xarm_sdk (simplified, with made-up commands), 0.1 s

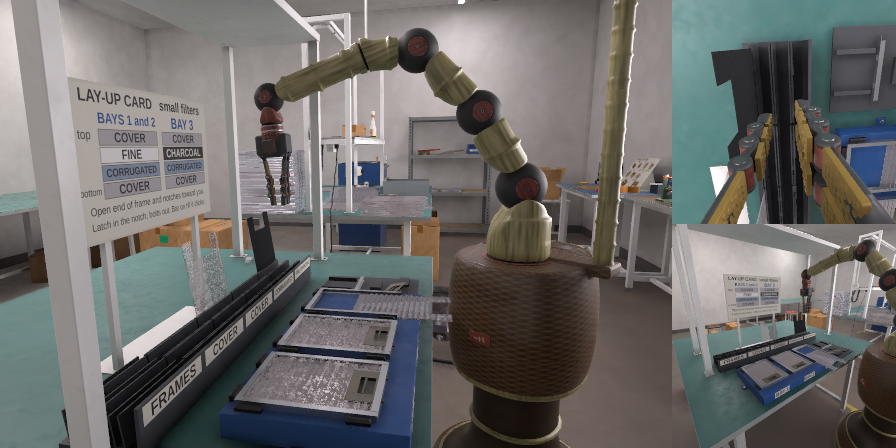R 477 -490 1010, -4 6 -100, -62 78 7, 23. Base. Camera 1150 582 1152, -63 -76 -17, -77 64 -2
arm.set_servo_cartesian([477.2, -489.8, 1010.1, 176.1, 0.4, -141.9])
arm.set_gripper_position(148)
base.move(0.0, 0.0, 0.0)

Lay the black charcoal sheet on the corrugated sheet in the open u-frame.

arm.set_servo_cartesian([487.0, -516.5, 1004.7, 173.0, -0.2, -141.9])
base.move(-0.1, -0.1, 0.0)
